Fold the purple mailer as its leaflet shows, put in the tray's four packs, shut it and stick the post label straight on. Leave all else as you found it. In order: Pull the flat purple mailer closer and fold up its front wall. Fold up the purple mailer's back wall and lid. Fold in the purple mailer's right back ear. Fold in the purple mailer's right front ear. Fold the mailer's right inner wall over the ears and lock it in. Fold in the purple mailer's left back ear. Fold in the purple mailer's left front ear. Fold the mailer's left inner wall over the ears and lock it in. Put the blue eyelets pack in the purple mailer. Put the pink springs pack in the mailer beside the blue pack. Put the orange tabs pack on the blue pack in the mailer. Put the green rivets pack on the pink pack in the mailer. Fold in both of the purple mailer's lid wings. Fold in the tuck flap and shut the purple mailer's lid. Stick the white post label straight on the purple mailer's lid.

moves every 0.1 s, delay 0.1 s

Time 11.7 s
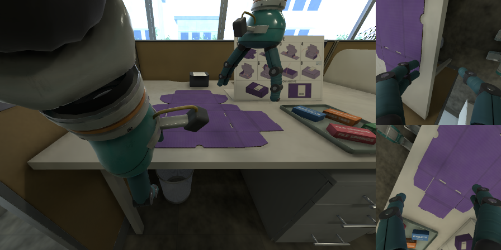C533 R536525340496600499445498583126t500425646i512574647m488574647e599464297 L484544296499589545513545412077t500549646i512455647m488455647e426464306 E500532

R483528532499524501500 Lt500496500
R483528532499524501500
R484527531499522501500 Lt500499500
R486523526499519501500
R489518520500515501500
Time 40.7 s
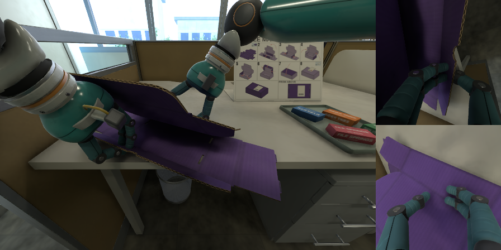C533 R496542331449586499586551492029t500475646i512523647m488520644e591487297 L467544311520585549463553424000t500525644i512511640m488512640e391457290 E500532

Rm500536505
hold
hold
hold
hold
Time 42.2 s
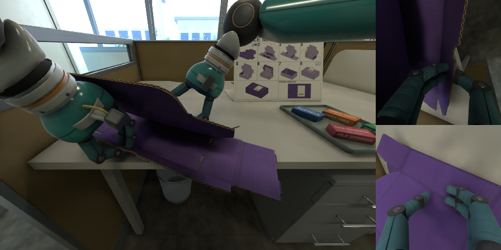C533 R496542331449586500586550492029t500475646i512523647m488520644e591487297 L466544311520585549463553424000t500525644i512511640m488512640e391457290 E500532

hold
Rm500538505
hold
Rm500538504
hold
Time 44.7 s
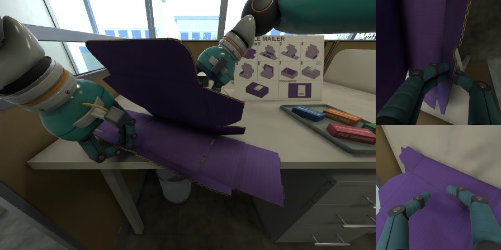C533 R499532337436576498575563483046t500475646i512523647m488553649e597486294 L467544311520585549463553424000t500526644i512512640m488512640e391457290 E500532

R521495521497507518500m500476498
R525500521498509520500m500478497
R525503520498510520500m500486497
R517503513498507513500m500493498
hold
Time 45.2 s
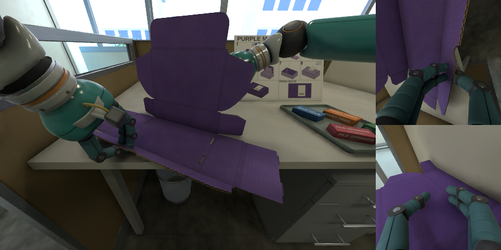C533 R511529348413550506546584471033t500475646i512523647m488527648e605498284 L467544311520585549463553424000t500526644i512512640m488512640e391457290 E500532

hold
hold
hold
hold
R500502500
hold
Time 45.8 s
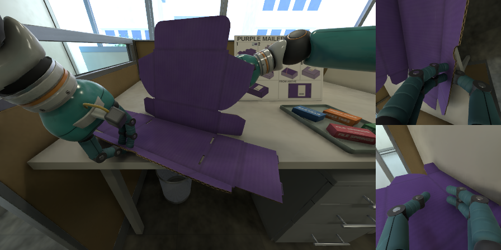C533 R512529349412546507542585469032t500475646i512523647m488524647e605499283 L467544311520585549463553424000t500525644i512512640m488512640e391457290 E500532

hold
hold
R515499496502501499500t500492500i500508500m500508500 L501499501499499501500
R531498492504502498500t500491500i500510500m500509500 L502497501497499501500
R539497494504500498500 L507497502494498501500
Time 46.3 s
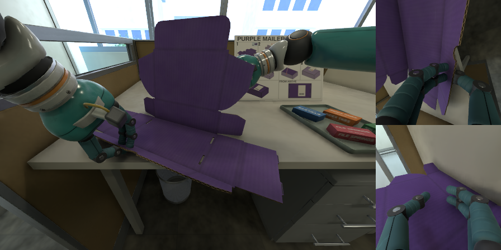C533 R515529348412547508543585470034t500474646i512524647m488525647e607499281 L467544311519585548463552423000t500526644i512512640m488512640e392456290 E500532

R540497498504498498500 L512499504492496502500
R541498505504496498500e512491493 L516499505489494502500
R543499510505494498500e506491499 L520499506487492501500
R544499514509490498500 L523499507485491501500t500482494i500509494
R545502516514487497500 L525499507484491500500
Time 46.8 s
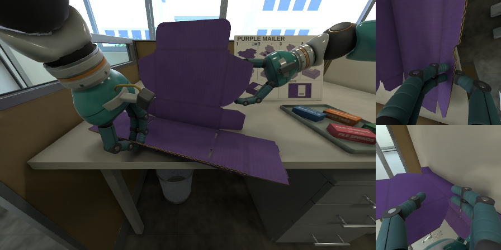C533 R537528349414550508547586479050t500466646i512533647m488533647e616495275 L474543313514593535469537412000t500526644i512512640m488512640e401452296 E500532

R543504518521483497500 L526499508483491499500
R540506518526480497500 L526500508483490499500e527500511
R532508517529478498500 L524501509483490498500
R524509515530477498500 L523501509483491497500
R514508510530477499500 L519501508483493496500
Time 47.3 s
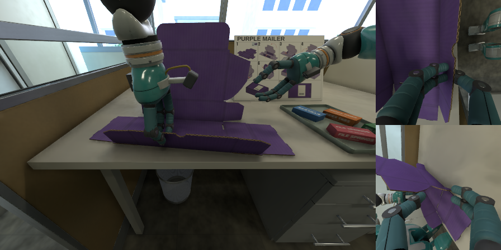C533 R559530358414552500549581531050t500466646i512533647m488533647e608493283 L488542317511599506486508401000t500526645i512511640m488512639e415451302 E500532

R508508505530478499500 L516501507484494496500
R504509499529480499500 L511502506486496496500t500481493m500509494
R503508494529481499500 L507502505488498496500
R502508489529483499500 L504503504491499496500
R501507486526485500500e522509479 L501504503493499497500
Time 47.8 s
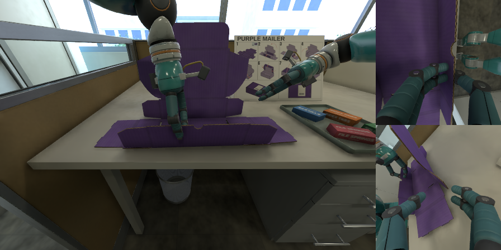C533 R564534359416555495526547584050t500466646i512533647m488533647e601493289 L495543320517596480495481402000t500526645i512511640m488512639e421460305 E500532

R500504490516491500500e514504486 L500505501i500510493m500508495
Re504501495 L500506500498500499500
L500507500
hold
R501500501500500500500 L499507499m500506497
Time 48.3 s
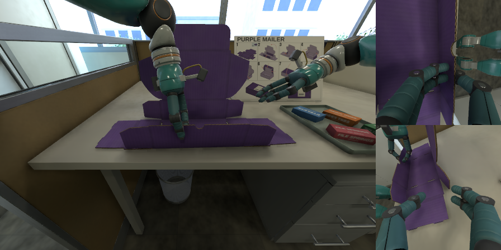C533 R564536356417556497513524596050t500466646i512533647m488533647e607496283 L496544322520594474495474404000t500526645i512512640m488513638e422464305 E500532

hold
hold
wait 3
R500499501
hold
R500500501 Lm500505498
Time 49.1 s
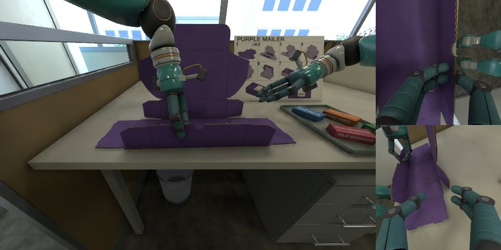C533 R564536356417556497513524596050t500466646i512533647m488533647e607495283 L496544322520594473495474404000t500526645i512512640m488513638e422464305 E500532

hold
hold
R484505509501497500500
R468510516501495500500 L499506499501500500500
R461513512500495500500
R465514504
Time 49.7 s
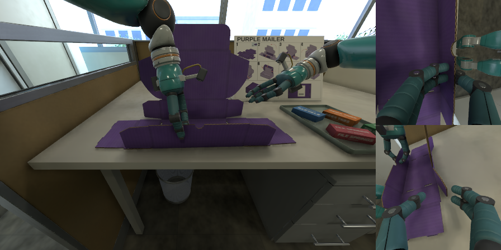C533 R556539360417556494509524597050t500466646i512533647m488533647e600495289 L496544322520594474495474403000t500526645i512512640m488513638e422464305 E500532

R471512500 Lt500480493i500510493m500504499
R478508498497501499500
R489503491487508495500
R496498483477515491500
R500497479478520491500e534499479
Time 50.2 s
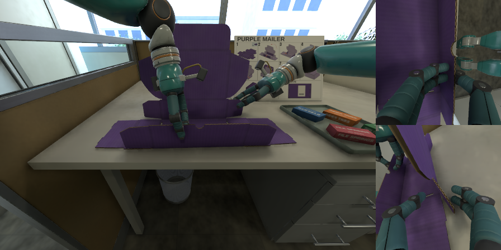C533 R544543357420559492517536592050t500466646i512533647m488533647e596499289 L496544321521594474496474404000t500526645i512512640m488513639e422464305 E500532

R498499481483521493500
R495501484486520495500
R492500489488519496500
R491500491488518497500m500499500
R491501491488519498500
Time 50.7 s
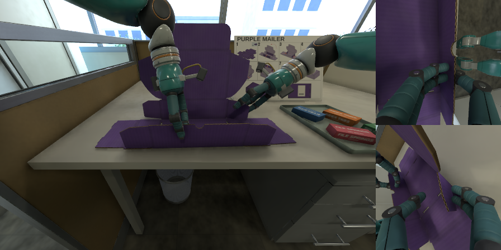C533 R541543349426567503552555565050t500466646i512533647m488534647e611498279 L496544322521594474496474403000t500526645i512512640m488512639e422464305 E500532

R485503487488524499500
R478504483489527500500
R473505482495521500500
R471505486501514500500m500498500
R472504496503509500500i500499500
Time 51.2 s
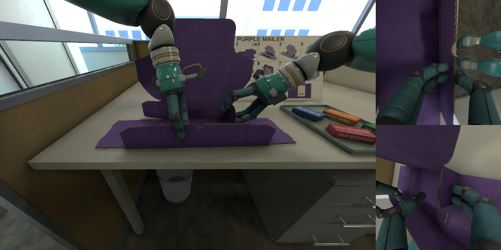C533 R531544341432570522573561531051t500466646i512534647m488533647e618497272 L496544322521594474496474403000t500526645i512512640m488512639e421464305 E500532

R474502505504505501500m500499500
R480501512504503501500m500501500e488505511
R486502514503502500500i500497500m500501500
R491502514502501500500 Li500511492
R494501512i500498499
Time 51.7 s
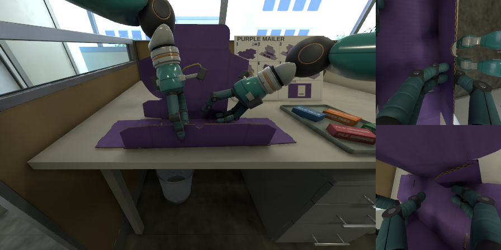C533 R520546345434568532575560529050t500466646i512533647m488533647e613499275 L496544322521594474496474403000t500526645i512512640m488512639e422464305 E500532

R497501508
R500501503
R504500495
R508499487499499500500i500501501
R516499483497498500500i500502501 L499506499501501501500
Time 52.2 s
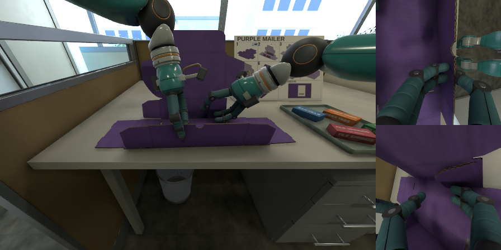C533 R520545346433568532575560529049t500466646i512531646m488533647e612500277 L496544322521594474496474403000t500526645i512512640m488512639e422463305 E500532

R524496483495497500500
R531489484494498502500
R536481486493498503500
R540481486493500504500
R543485485493502504500
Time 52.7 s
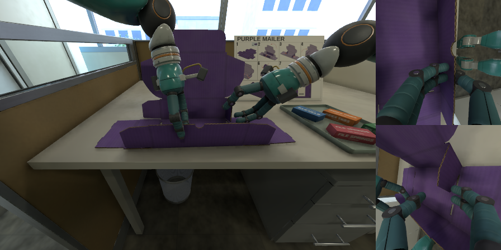C533 R535539337431568523572565525050t500466646i512533647m488533647e622494268 L496544322520595474496475403000t500526645i512512640m488512639e422463305 E500532

R541489481492503503500
R537490476493503503500e521476470
R527495467494503503500e520473467 Lm500503499
R517500460495504502500
R504507460496504501500
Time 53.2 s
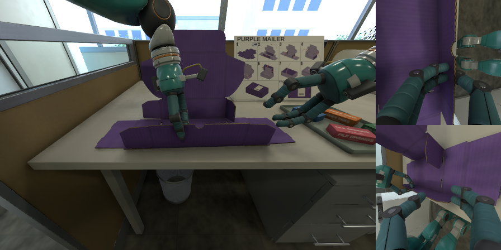C533 R554534322428567519569571512050t500466646i512533647m488533647e634481251 L496544322520595474496475403000t500526645i512512640m488513639e422463305 E500532

R493513465496504501500
R476514478496503501500
R465510492
R474505506499501501500
R490502514499500500500 L499506499
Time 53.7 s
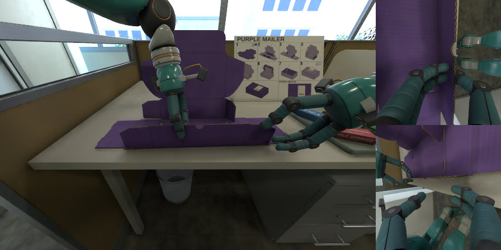C533 R544540310428567519568573505050t500466646i512533647m488533647e636479246 L496544322520595474496475403000t500526645i512512640m488512639e422463305 E500532

R499500519498496499500
R500499522496492498500
R495499524498490498500
R489500524502490499500
R482499523504493499500
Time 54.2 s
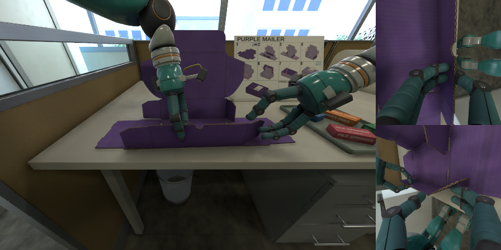C533 R542540321428569509569571510050t500466646i512533647m488533647e631487257 L496544322520595475496475403000t500526645i512512640m488513639e422463305 E500532

R477499521503496499500
R472498521501497499500
R471498518498497500500
R472499507495497500500
R476500495493497500500m500499500
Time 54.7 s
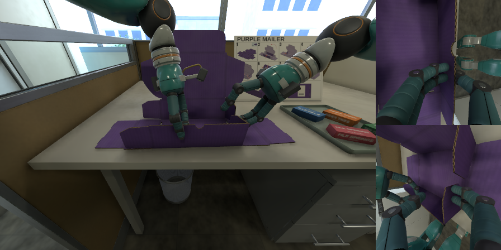C533 R528539331428569503569571516051t500466646i512533647m488534647e620493271 L496544322520595475496475403000t500526645i512512640m488513639e422463305 E500532

R482501488493498500500
R487502486494498500500m500498500
R492501487m500498500
R495500488m500498500
R498501492m500497500
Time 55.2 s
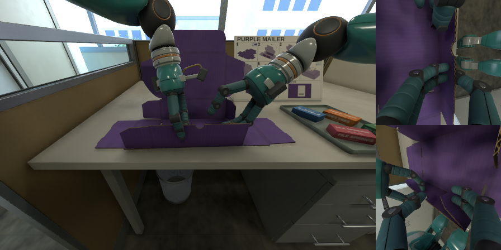C533 R521539324428569494568572512051t500466646i512533647m488534647e615495275 L496544321520595475496475403000t500526645i512512640m488512639e422463305 E500532

hold
R503500507
R507500515501501500500
R514499520505502500500
R523499518508503500500m500499499
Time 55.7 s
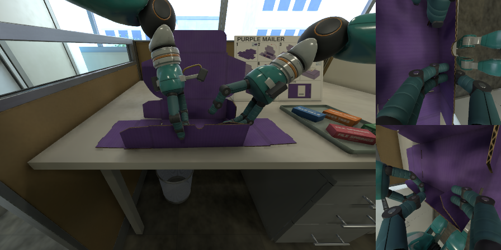C533 R522539327428569496568572513049t500466646i512533647m488532647e615495275 L496544321520595474495475403000t500526645i512512640m488512639e422463305 E500532

R536499509505504498500
R546498501501503496500m500501500e523481481
R549495497501500496500
R550492498502498496500
R550495500503496497500m500501500
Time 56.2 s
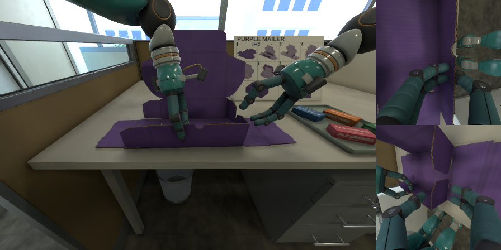C533 R545537330432573504572567516050t500466646i512533647m488532647e625488267 L496544321520595474495475403000t500526645i512512639m488512639e422463305 E500532

R547499501503494499500
R529501501
hold
hold
hold
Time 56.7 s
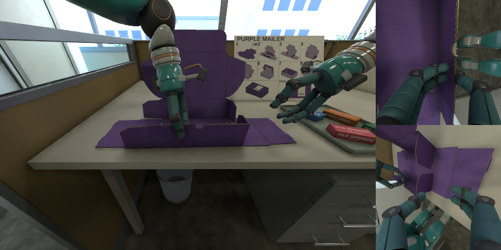C533 R560536330433574502572565522050t500466646i512533647m488533647e629484261 L496544321520595474496475403000t500526645i512512639m488513639e422463305 E500532

hold
hold
hold
R500501501
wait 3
R501493510512490504500 L499506501497501500500
R503485519523480508500 L499507502494501500500
